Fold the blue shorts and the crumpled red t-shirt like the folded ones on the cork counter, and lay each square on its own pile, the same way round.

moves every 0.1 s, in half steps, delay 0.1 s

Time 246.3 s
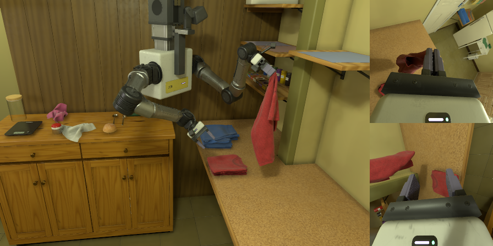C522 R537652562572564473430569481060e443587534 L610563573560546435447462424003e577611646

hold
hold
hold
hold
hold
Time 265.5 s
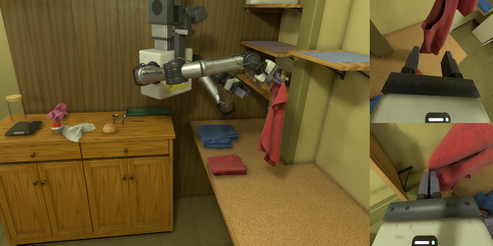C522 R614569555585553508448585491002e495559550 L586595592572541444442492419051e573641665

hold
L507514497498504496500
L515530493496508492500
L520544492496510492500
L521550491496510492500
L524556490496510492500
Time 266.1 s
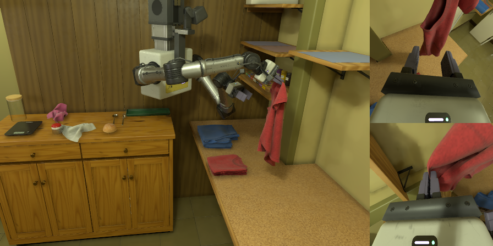C522 R614569555585553508448585491002e495559550 L589601591571536440438493422051e573645671

L527560490495510489500e511526557
L527562490495510489500e512522555
L529562491496510492500e507520552
L527560490496510492500e505518548
L527558490494510491500e504514542
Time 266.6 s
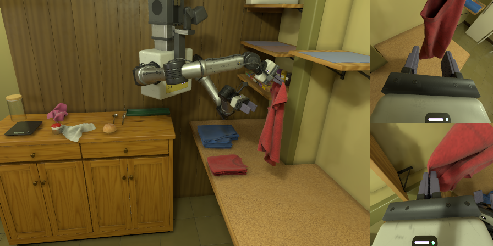C522 R614569555585553508448585491002e495559550 L596617588568528432430496428051e575652685

L523552492496510492500e504512540
L519544494496510492500e504508532
L515536493494508491500e505506528
L512526494496508492500e504504522
L505514496499506494500
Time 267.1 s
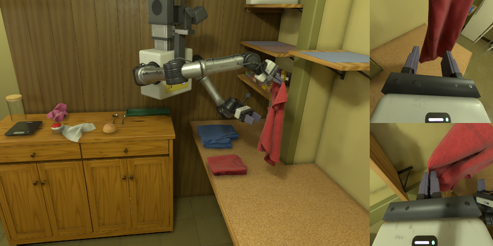C522 R614569555585553508448585491002e495559550 L602630586564519426424498435051e576655695

hold
hold
hold
hold
L506500499498508499500
L510500497497516498503
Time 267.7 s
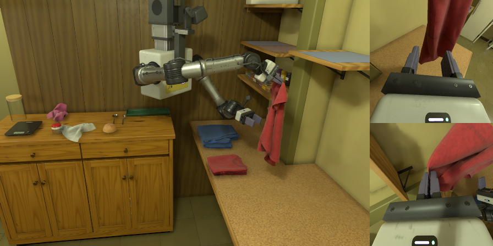C522 R614569555585553508448585491002e495559550 L602632585562517423422500437051e576655697

L515500496496518499500
L515502493496518499505
L517502493497518498500
L518502496497520498506
L516500494497520498500
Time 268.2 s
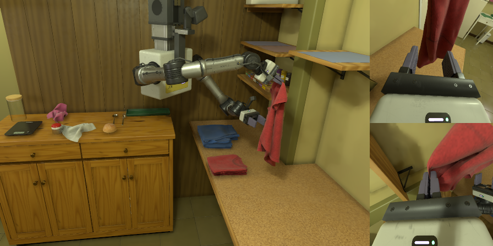C522 R614569555585553508448585491002e495559550 L607633584548513413413500451057e583651702

L515502496497518498500
L511502495497518498500
L507502497498518499500
hold
L503500500500504500500
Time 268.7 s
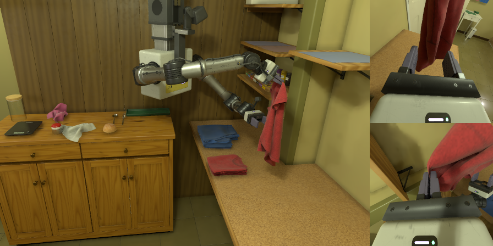C522 R614569555585553508448585491002e495559550 L610633583534511406406500466057e590645706

hold
hold
hold
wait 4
L503500490
L506502477
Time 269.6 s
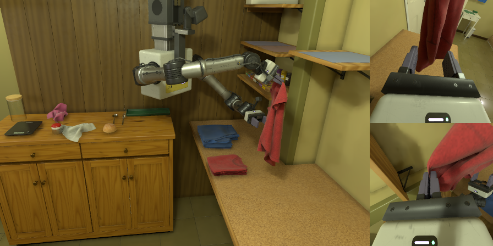C522 R614569555585553508448585491002e495559550 L610633583533511406406500467057e591644707

L509502467
L510504465500500500497
L510504465
L511504468
L509502474
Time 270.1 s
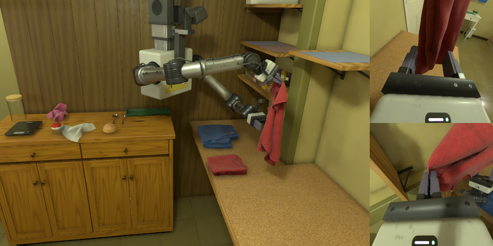C522 R614569555585553508448585491002e495559550 L612634575533510406406500467057e591643699

L506502482
L503502492
hold
hold
L500500500500500500482
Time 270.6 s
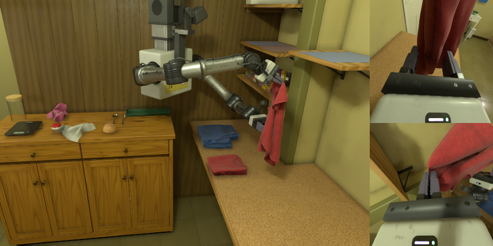C522 R614569555585553508448585491002e495559550 L614634571533511406406500467054e591642695

hold
hold
hold
L500500500500500500484
hold
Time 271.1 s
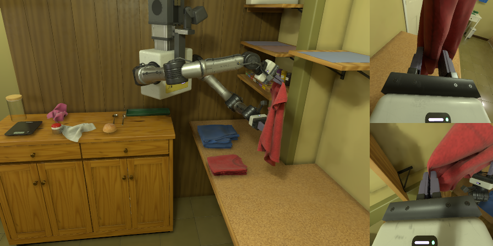C522 R614569555585553508448585491002e495559550 L614634571533511406406500467036e591642695

hold
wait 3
L500500500500500500490
L500500500500500500490
L500500500500500500490
hold
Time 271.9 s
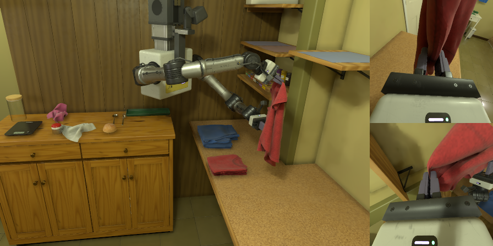C522 R614569555585553508448585491002e495559550 L614634571533511406406500467016e591642695

L500498500500500500495
L500498500500500500495
L500500500500500500495
hold
hold
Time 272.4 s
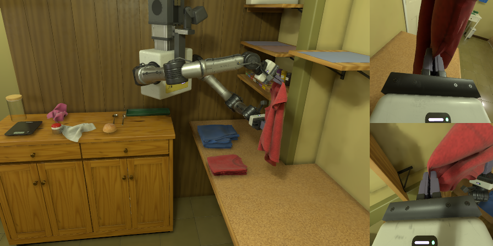C522 R614569555585553508448585491002e495559550 L614634571533511406406500467003e591642695

hold
hold
hold
hold
hold
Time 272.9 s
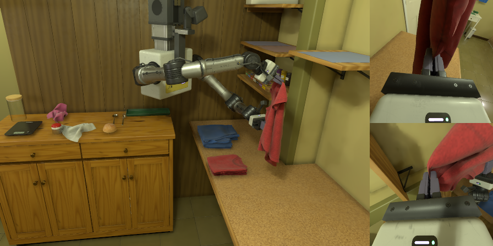C522 R614569555585553508448585491002e495559550 L614634571533511406406500467003e591642695

hold
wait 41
R493506493 L492496501508496496500
R484512484 L480494503519492491500e513482495
R480516476 L470490503524492488500
R479518475e476506485 L468488504524492488500
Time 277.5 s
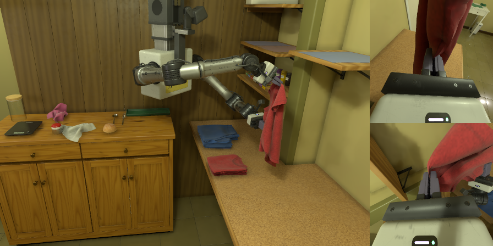C522 R612570553585553508448585491002e493560549 L611633571537517409407507464003e592640694

R474522471 L462486505524490490500
R472522470 L458486504524490490500
R472524467 L459484505524492488500
R473524469 L461482506524492488500
R475524467 L464482506524490488500
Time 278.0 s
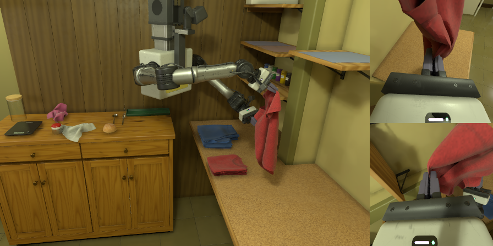C522 R605577545585553508448585491002e486563544 L600630573547532418412526460003e594636689

R476524468 L467482505525490489500
R478522472 L471480506524492490500
R483520473 L477478508523492489500
R488518476e489508495 L483478507524490488500
R488516476501500498500 L485478507524490488500
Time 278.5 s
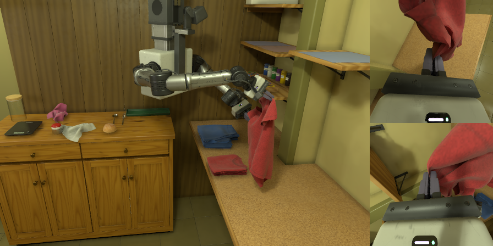C522 R599583537584553508448585491002e480569541 L592624575557544431419544461003e594630680

R490516476501498498500 L487472508523490489500
R490518476501498498500 L489470509524490490500e503460465
R492518477502498497500 L489468509525492489500
R490516476 L491466509524492488500
R492516477 L490466510523490489500
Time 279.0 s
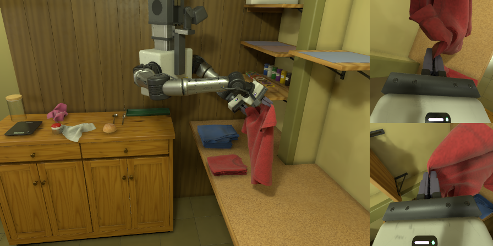C522 R597587531585551510449586492002e477573539 L589616577568551447428560466003e594621671

R492516477501500498500 L490464510523490489500
R492516477502498497500 L491462509524492488500
R492516480 L491464509524492490500
R496512482501498498500 L493468507521492491500
R496510485 L490472503519494491500e512414477
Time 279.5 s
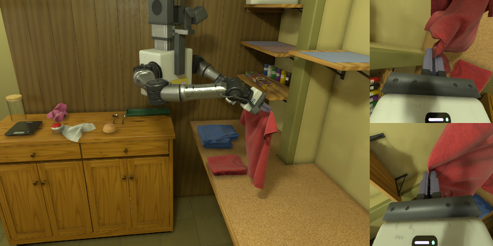C522 R594592525586550512451587493002e476578538 L586607580576554464437574475003e593611662

R496510485501500498500 L494474505520492490500e528358485
R497510483500500497500 L500470510521490488500e518350488
R496510485500498497500e498506499 L499472512523490489500e498368486
R497510488502498497500e500510500 L496474509524490490500e484386484
R497508488 L495476506524490490500e474402481
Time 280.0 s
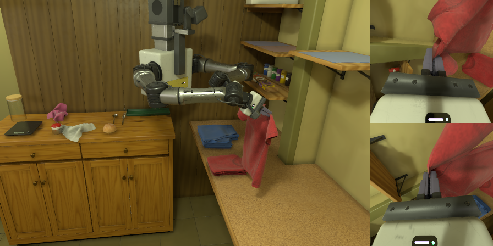C522 R593594521587548513452588493002e476581538 L585599582584550481447584486003e595580657

R497506490501498498500 L497480505524492490500e468420479
R497504493501498498500 L498486506520494492500e475442487
L500494503510496497500
hold
L498500499500500500500
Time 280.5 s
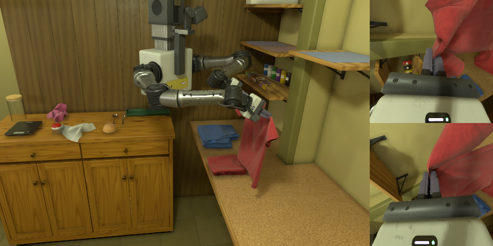C522 R593596519587547515454588493002e476583538 L585596583588547494453588497003e589562653

hold
hold
hold
hold
hold
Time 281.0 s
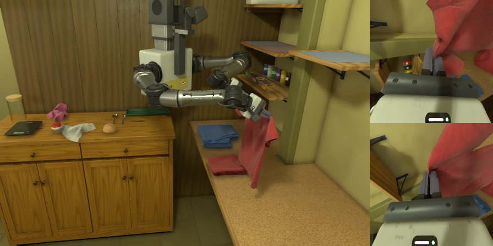C522 R593596519587547515454588493002e476583538 L585596583588547494453588497003e589562653

hold
hold
hold
hold
hold
hold
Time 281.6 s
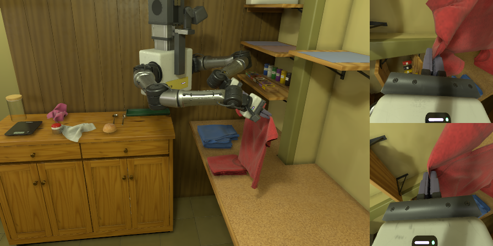C522 R593596519587547515454588493002e476583538 L585596583588547494453588497003e589562653

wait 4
R502500501 L502500501
R514502501500502497500 L513502502501498498500e499484504
R528504498498506496500 L528504503501496496500e497472505
R540506499499508494500 L539504504502496494500e497470508
R544506497499508494500 L545506503503496495500e499474509
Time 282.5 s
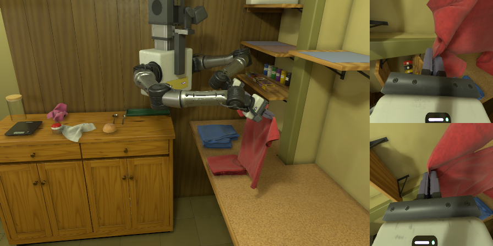C522 R597596519588545512455589494002e479583539 L589596584589545496455589496003e589559654

R546508498499506494500 L545508503502496497500e497474508
R546506498498506496500 L543506502501496496500e497474508
R537506500498508496500 L535506503501496496500e495480504
R528504498499508494500 L526504501502496497500e494486501
L513502502
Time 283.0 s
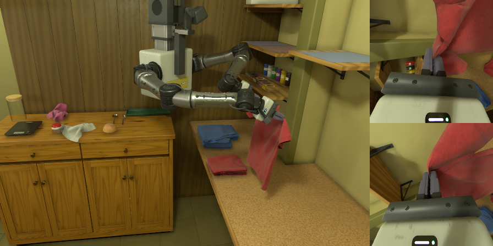C522 R608598519591542506459591496002e490584544 L600598584591541500459591496003e588552655

R504500501
hold
L500500500
hold
hold
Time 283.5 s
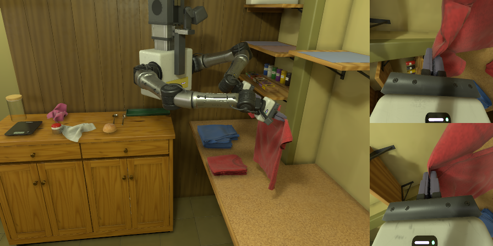C522 R609598518591541505460591496002e491585545 L601598585591541501459591497003e588552655

hold
R500500497
R495500494 L496500495 B500501502
R485500490498502499500 L488500489 B501501505
R474500484498504499500 L482500484500504500500 B502502508
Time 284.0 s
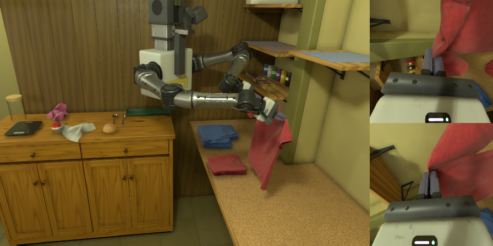C522 R609598518591540505460591496002e491585545 L601598585591541501459591497003e587552655

R463498476500504500500 L475498477498506499500 B503504511
R453500473500506500500 L466500476501506498500 B505505514
R446500469500508500500 L461500469500506500500 B505506517
R438498463500508500500e440492474 L456498466500508500500 B506506519
R434502465500508500500e434490475 L455500467500508500500e469502471 B507506521
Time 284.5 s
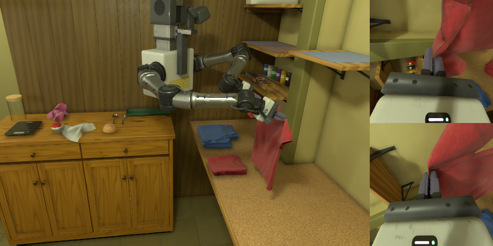C522 R609598518591541504460591496002e489585541 L600598584591541501459591496003e587553656

R432496458500508500500e432494478 L452498461500510500500e466498468 B506507522
R432500464500508500500e434494479 L452500463500510500500 B506507522
R432504464500508500500e435496481 L453502466500508500500 B507506521
R436496462501508498500 L456498466500508500500 B507505520
R442498468500506500500 L458498470500508500500 B506505518
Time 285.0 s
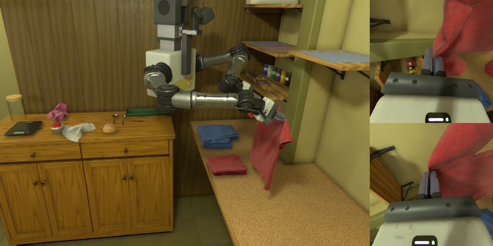C522 R609598518591540504460591496002e487583535 L601598584591541501459591497003e585554657

R450500474500506500500 L464500474500506500500 B505505516
R459502478 L471502479500504500500 B505504514
R468500482500504500500 L478500482500504497500e483496486 B504502510
R481500489 L485498490 B502502506
R490500493 L492500494500502500500 B500501503
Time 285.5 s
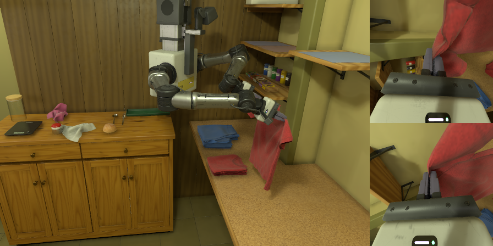C522 R609598518591541505460591496002e487582532 L601598584592540501460592496003e585555657

hold
hold
hold
hold
R500500500
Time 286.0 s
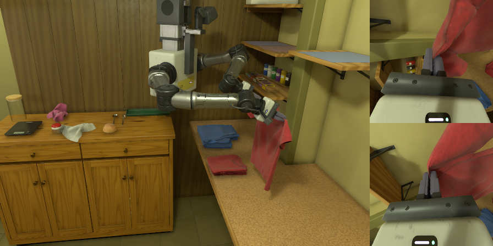C522 R609598518591541505460591496002e487582532 L601598584591541501460591497003e584555657

hold
hold
hold
hold
hold
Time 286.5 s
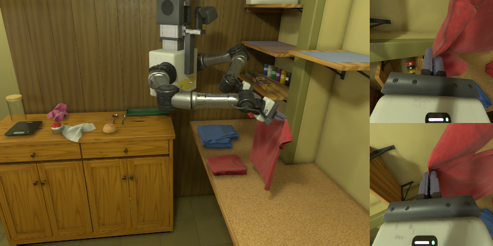C522 R609598518591541505460591496002e487582532 L601598584591541501460591497003e584555657

hold
R514502501500502497500 L514502501501500498500
R529504501501502496500 L529506501501500496500
R540506502501502496500 L540508502501498496500
R544508500499504494500 L543508502501498496500
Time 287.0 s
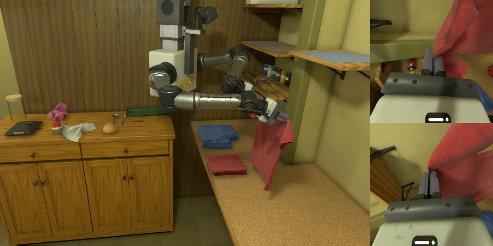C522 R613599518592539504461592497002e490583533 L605599585592539501461592497003e585555658

R549510501499504494500 L549508501501500496500
R552510503501504496500 L550510502501500496500
R558510502501504496500 L556510504501498496500
R559512500499504494500 L558512502501500496500
R560514502499504494500 L562514503502500494500e511514505
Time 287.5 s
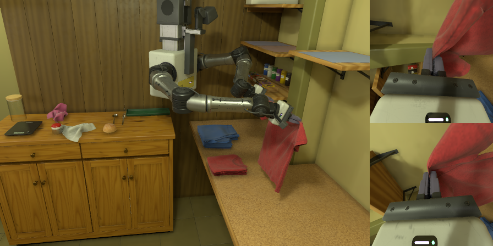C522 R627601519594535501465594498002e503586537 L619602585594535503465594497003e588559660

R562514503499504494500 L562514503499500494500e509512504
R565514502499504494500 L564514504499500494500
R566516503501504496500 L564516504501500496500
R564518504 L561518504
R559520503498502499500 L560518506
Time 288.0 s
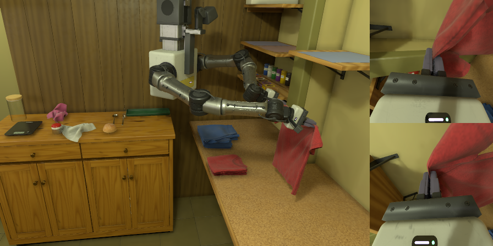C522 R645606520595531499469595499002e522592548 L636606586595531504469595498003e592563661

R536530501499502502500 L536530504499500502500
R498544499499500504500 L497542498499500504500
R461554492499500509500e454520462 L459554492500500507500e499538494
R443558491499500509500e428520443 L441558490499500509500
R439558493499500509500 L440560491499500509500
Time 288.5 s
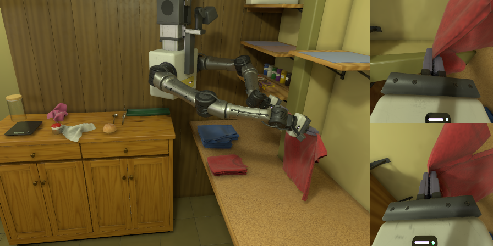C522 R646617519594535498465594498002e530596555 L637617586594535504465594497003e593571661

R443558494500500507500 L443558494499502509500
R446558493500500507500 L447558494500504507500
R447558494500500507500 L447556494498502506500
R445558495498500506500 L444558492498502506500
R443558494498500506500e448510477 L444558492498502506500
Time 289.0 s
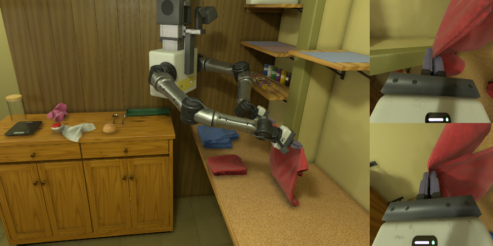C522 R631632517591541497459591497002e513601544 L622632584591541501459591496003e591580658

R444560492500500507500 L443560494499502509500
R444556492500502507500 L444558492499504509500e478530482
R446558493500502507500 L446556493498504506500e481538489
R449554493498500506500 L447554494498502506500e484550496
R452552495497500508500 L452552495500502507500e482548494
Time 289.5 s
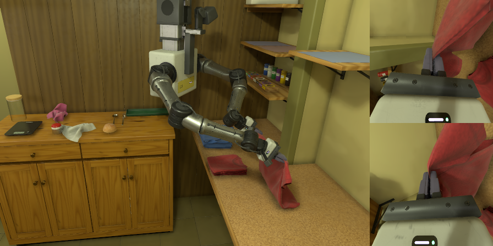C522 R615648515588547496453588497002e500604539 L607648582588547498453588496003e586590654

R455546495499502509500 L455548495498504506500
R460542494500502507500 L459542495497504508500
R464538496500500507500 L465538494497502508500
R471532496498500506500 L471532496500502507500
R476524495498500506500 L475526497500504507500
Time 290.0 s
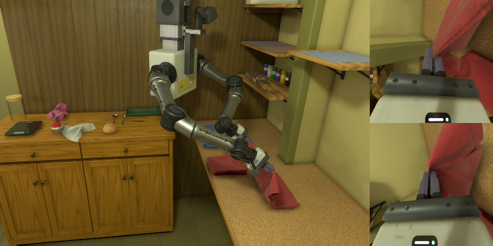C522 R604660514585553494447585496002e492607537 L596660580585553495447585496003e581600653

R484518498500500507500 L484516498e498516503
L493508500499500502500
L500500500499500502500
hold
hold
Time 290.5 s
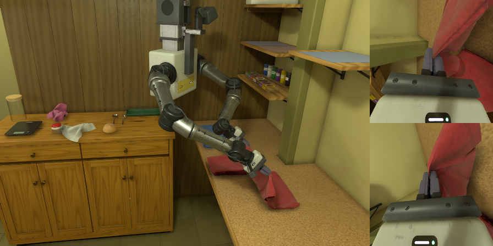C522 R601663513583556494444583496002e490607537 L593663580583555493444583496003e580604653

hold
hold
hold
hold
hold
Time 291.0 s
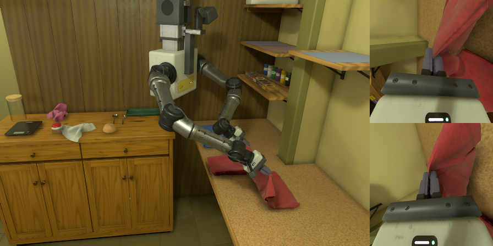C522 R601663513583556494444583496002e490607537 L593663580583555493444583496003e580603653

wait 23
R500498500e501494496 Le503506500
Re499496494 Le504508501
Re497502493 Le506508499
Re496504495 L500498500e507506500
Re496504495 Le507510500
Re496506495 Le507510500
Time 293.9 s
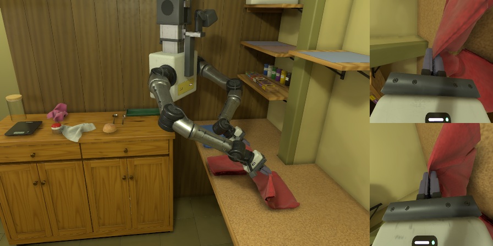C522 R601663513583555494444583496002e490607536 L593663580583555493444583496003e581605653

Re495508494 Le507512500
Re495510494 Le509512501
Re493512493 L501498498e509514501
Re492516494 Le509514501
Re492518494 Le507514500
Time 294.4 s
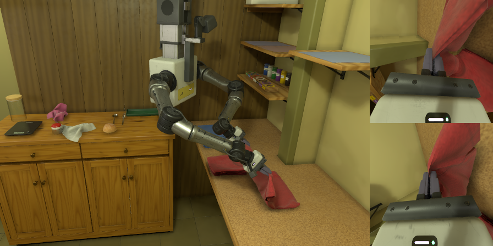C522 R601663513583555494444583496002e488609534 L593663580583555493444583496003e584608654

Re492518494 Le509516501
Re492520494 Le508518503
Re491522496 Le508518503
Re492524497 Le506518502
Re492524497 Le504516501
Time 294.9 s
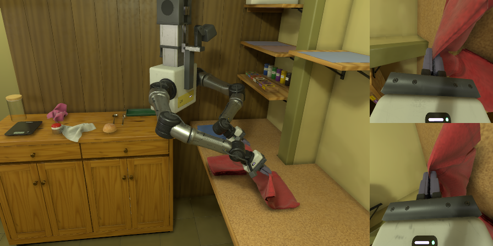C522 R601663513583556494444583496002e486615533 L593663580583555493444583496003e586613654

Re494524498 Le506518502
Re494524498 Le504518501
Re494524498 Le503516502
Re494524498 Le503518502
Re496526499 Le502520501
